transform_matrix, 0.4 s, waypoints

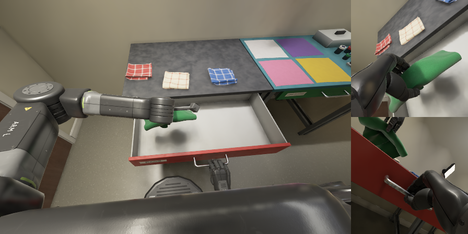R 211 -189 755, 77 0 -64, 64 1 77, 0, tips 15 40 123, 19 53 125, 4 52 125, -12 57 120, -28 55 108. L 404 -3 914, 2 0 -100, -100 0 -2, 46, tips 17 -12 125, 20 -74 126, 4 -72 126, -12 -70 122, -28 -65 110. Base. Head -5 56. Camera 70 -8 1412, 54 -5 -84, -9 -100 0
right matrix: -0.005 0.641 0.767 0.211 1.000 0.009 -0.001 -0.189 -0.008 0.767 -0.641 0.755; gripper: 0.000; thumb: 0.015 0.040 0.123; index: 0.019 0.053 0.125; middle: 0.004 0.052 0.125; ring: -0.012 0.057 0.120; little: -0.028 0.055 0.108
left matrix: 0.001 -1.000 0.021 0.404 -1.000 -0.001 0.000 -0.003 0.000 -0.021 -1.000 0.914; gripper: 0.046; thumb: 0.017 -0.012 0.125; index: 0.020 -0.074 0.126; middle: 0.004 -0.072 0.126; ring: -0.012 -0.070 0.122; little: -0.028 -0.065 0.110
base: 0.000 0.000 0.000
head: -0.087 0.976

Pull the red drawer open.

right matrix: -0.002 0.641 0.767 0.209 1.000 0.001 0.002 -0.189 0.000 0.767 -0.641 0.756; thumb: 0.020 0.072 0.107; index: 0.020 0.034 0.116; middle: 0.004 0.047 0.122; ring: -0.011 0.052 0.118; little: -0.027 0.052 0.108
left matrix: 0.000 -1.000 0.021 0.395 -1.000 0.000 -0.003 -0.023 0.003 -0.021 -1.000 0.874; gripper: 0.031; thumb: 0.019 -0.058 0.111; index: 0.020 -0.048 0.118; middle: 0.004 -0.057 0.121; ring: -0.012 -0.065 0.120; little: -0.028 -0.064 0.110
head: -0.085 0.976
